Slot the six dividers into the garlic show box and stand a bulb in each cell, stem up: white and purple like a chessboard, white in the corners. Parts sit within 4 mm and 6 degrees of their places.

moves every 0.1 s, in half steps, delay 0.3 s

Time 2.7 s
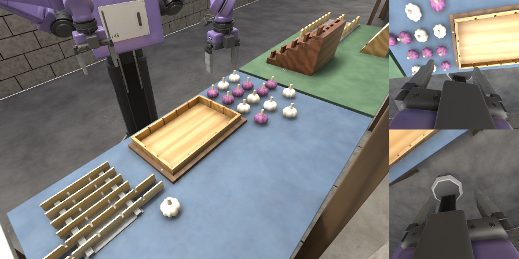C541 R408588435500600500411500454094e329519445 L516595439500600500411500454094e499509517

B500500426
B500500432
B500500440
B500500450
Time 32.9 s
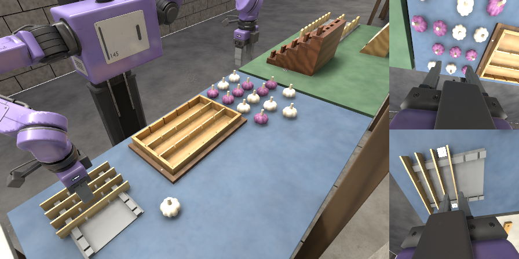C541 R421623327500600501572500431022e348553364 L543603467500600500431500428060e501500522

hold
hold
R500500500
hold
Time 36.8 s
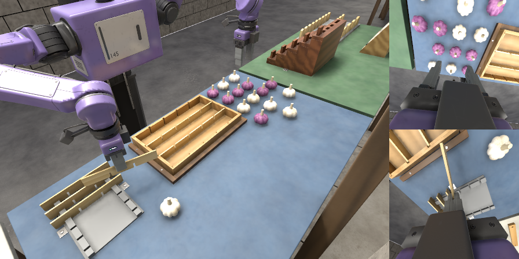C541 R443620351500600500543500410003e362544361 L543603467500600500431500428060e501500522

R577500595500544503500e600466518
R577500595500544503500e601468525
R577498595501544501500e603470532
R578498597501544501500e602474540
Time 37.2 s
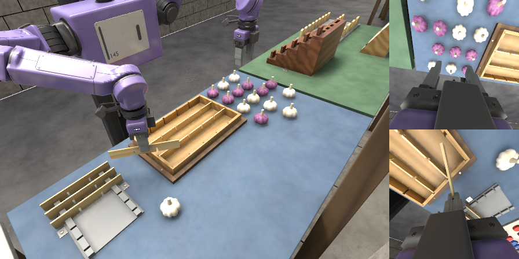C541 R457620368499600500517500401003e378538362 L543603467500600500431500428060e501500522

R578500597501544501500e599478546
R577500598501546501500e598484553
R576500596501546501500e593488557
R578498597501544501500e591494563
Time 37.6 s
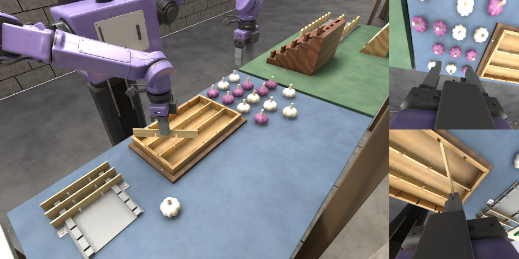C541 R470620385496600500490500400003e397532367 L543603467500600500431500428060e501500522

R578498597501544501500e588498568
R578500597501544501500e583504573
R576504591501542501500e575508572
R570508585501540499500e569516569
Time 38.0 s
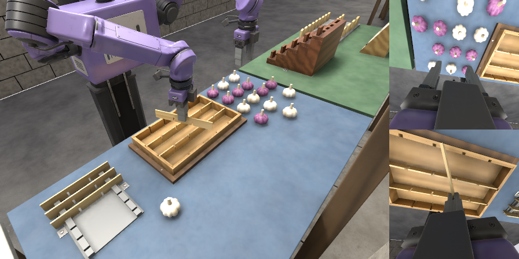C541 R484620402495600502463500407003e414530377 L543603467500600500431500428060e501500522

R559514571501534499500e557520559
R547522555501526499500
R528524532501516499500
R512524513
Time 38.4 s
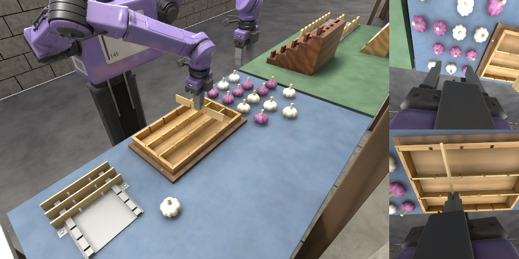C541 R497621419494600504440499420003e429531390 L543603468500600500431500428060e501500522

R504514502
hold
hold
hold
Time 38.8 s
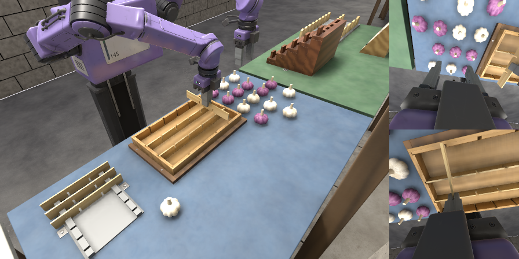C541 R503625426495600505431500428003e435535397 L543603468500600500431500428060e501500522

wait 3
R499502499
R499508499
R499512499
R500514500
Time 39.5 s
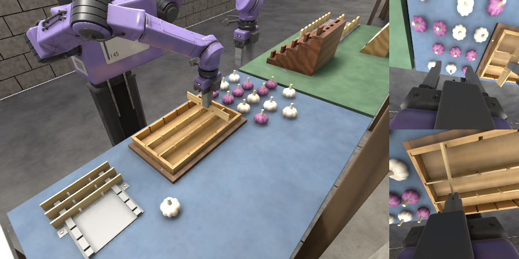C541 R503626426495600505431500428003e435535397 L543603467500600500431500428060e501501522

R501512499
R501512499
R503512497
R503512497
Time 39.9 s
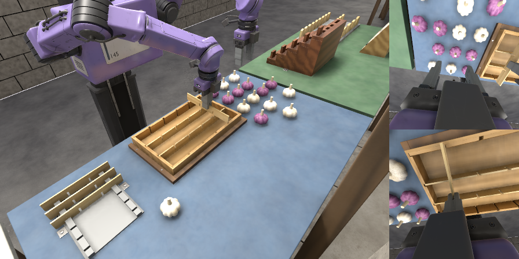C541 R503627426495600505431500428003e435536397 L543603467500600500431500428060e501501522

R501512499499500499500
R501512499
R500514500499500499500
R500512500499500499500
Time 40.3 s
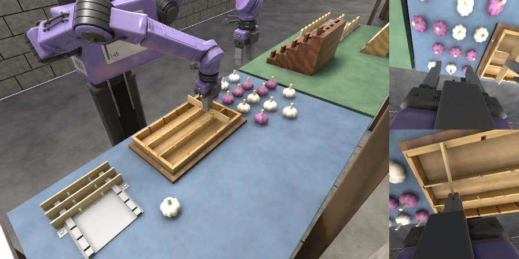C541 R504630426495600505431500428003e436537397 L543603467500600500431500428060e501501522

R497512500497500497500
R499512501497500497500
R499512501497500497500
R499512501497500497500
